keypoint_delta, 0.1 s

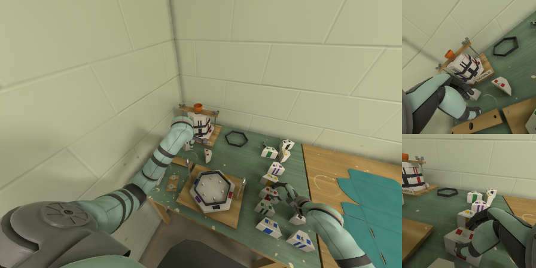R 299 596 271, -55 77 33, 52 0 85, 40, tips 13 13 105, 18 66 106, 4 65 105. L -54 466 442, 0 100 0, -6 0 -100, 27, tips 13 -19 104, 18 -59 106, 3 -59 105. Base. Head 24 38. Camera 658, -2 67 74, 100 3 0

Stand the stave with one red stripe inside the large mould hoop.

R501512501504499507494499492t500503500i500494500m500495500 L500500500500500496501500505t500500500m500500500 B500500500
